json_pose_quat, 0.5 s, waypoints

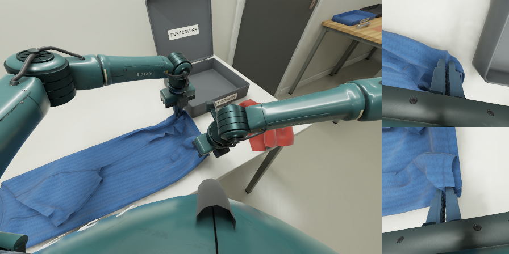R 413 -7 869, 30 22 -93, 58 -82 -1, 4. L 571 106 866, 11 9 -99, 57 -82 -1, 3. Base. Head 6 49. Camera 107 8 1319, 66 7 -75, 10 -99 0
{"right": {"position": [0.413, -0.007, 0.869], "rotation": [0.061, -0.936, -0.297, -0.179], "gripper": 0.004}, "left": {"position": [0.571, 0.106, 0.866], "rotation": [0.026, -0.952, -0.298, -0.068], "gripper": 0.003}, "base": [0.000, 0.000, 0.000], "head": [0.102, 0.850]}

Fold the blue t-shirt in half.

{"right": {"position": [0.404, 0.001, 0.903], "rotation": [0.050, -0.942, -0.299, -0.141], "gripper": 0.001}, "left": {"position": [0.594, 0.137, 0.901], "rotation": [0.021, -0.952, -0.302, -0.048], "gripper": 0.000}}
